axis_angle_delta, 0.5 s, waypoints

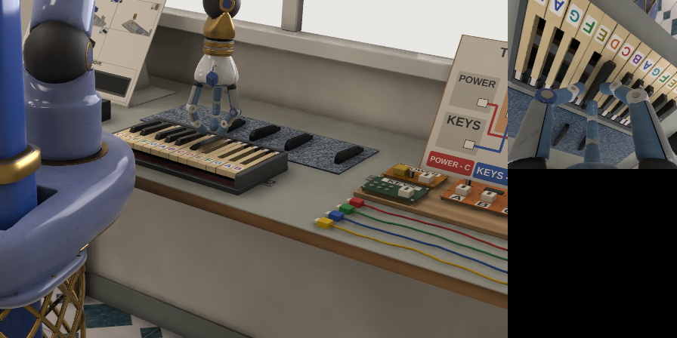R 385 -153 79, -7 1 -100, 25 97 -1, 26, tips 0 -21 147, 18 11 147, -18 10 147. Base. Camera -1140 -750 611, 89 29 -35, 33 -94 5

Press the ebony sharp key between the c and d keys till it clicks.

position: -0.1 1.2 0.0; rotation: 0.85 -0.52 0.03 0.5; gripper: 4.4; thumb: 0.0 -0.9 0.0; index: 0.7 0.4 0.0; middle: -0.8 0.5 0.0
base: 0.0 0.0 0.0
